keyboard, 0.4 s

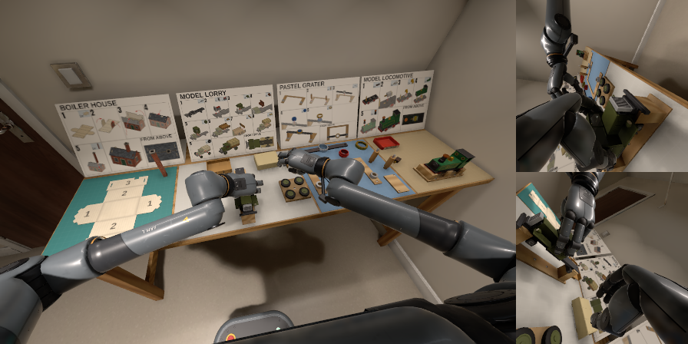R 106 487 474, -27 77 57, -81 -50 30, 27, tips 17 25 123, 26 69 125, 6 68 125, -13 40 66. L -48 514 388, -12 81 57, -98 1 -21, 57, tips 14 -10 123, 27 -84 124, 6 -84 124, -14 -43 56. Base. Camera 609, 0 74 68, 100 0 0

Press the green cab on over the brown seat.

L> r15 x15
